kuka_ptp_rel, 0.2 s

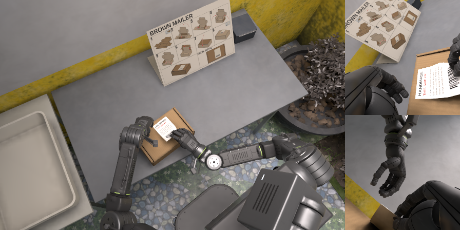R joints 13 28 -66 106 104 53 -81, 468 -17 896, 81 19 -55, 53 12 84, 0, tips 13 36 104, 18 45 105, 3 44 105, -11 39 101, -23 41 92. L joints 50 29 -56 92 59 -65 -1, 543 52 925, -7 -1 -100, -64 77 3, 28, tips 13 -19 104, 17 -60 106, 3 -60 105, -11 -61 102, -23 -62 92. Torso joints 779. Base. Camera 196 193 2050, 28 -22 -93, -61 -79 0

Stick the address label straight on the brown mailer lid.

R: PTP_REL {A1 -0.01, A2 -0.05, A3 0.00, A4 -0.01, A5 0.00, A6 0.00, A7 -0.06}
L: PTP_REL {A1 -0.27, A2 -5.04, A3 -1.88, A4 -3.60, A5 -3.62, A6 1.36, A7 1.80}
L: GRIP(28.3)
